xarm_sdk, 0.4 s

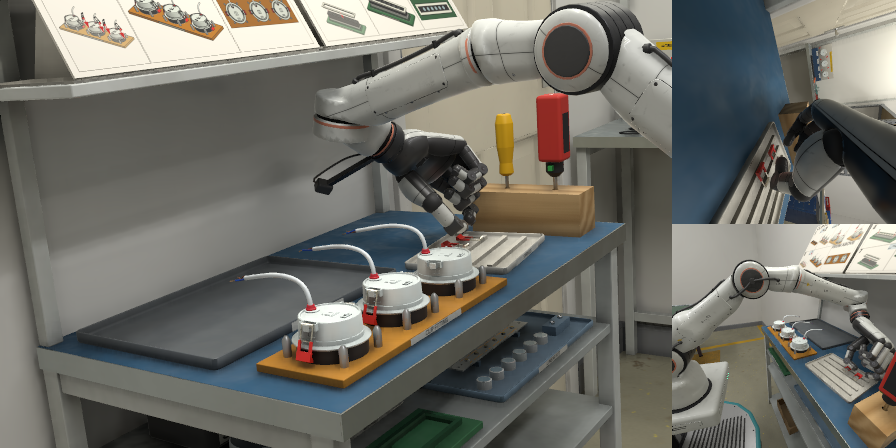R 675 -163 30, -57 -28 -78, 38 -92 5, 11, tips 24 44 155, 25 90 157, 9 62 105, -14 58 94, -30 56 85. Base. Camera -223 966 372, 72 -66 -22, -69 -72 -9
arm.set_servo_cartesian([675.3, -163.1, 29.7, 176.1, 38.8, 19.8])
arm.set_gripper_position(69)
arm.move_thumb(24.2, 43.7, 154.9)
arm.move_index(24.6, 90.2, 156.6)
arm.move_middle(9.3, 61.9, 105.0)
arm.move_ring(-13.8, 57.6, 93.9)
arm.move_little(-30.1, 55.6, 84.7)
base.move(0.0, 0.0, 0.0)

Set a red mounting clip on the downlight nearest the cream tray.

arm.set_servo_cartesian([676.0, -162.9, 18.0, 175.9, 44.6, 18.7])
arm.set_gripper_position(71)
arm.move_thumb(24.2, 43.8, 154.4)
arm.move_index(24.3, 89.9, 156.4)
arm.move_middle(9.2, 61.9, 105.1)
arm.move_ring(-13.9, 57.6, 93.4)
arm.move_little(-29.7, 55.6, 84.8)
base.move(-0.1, 0.1, 0.0)
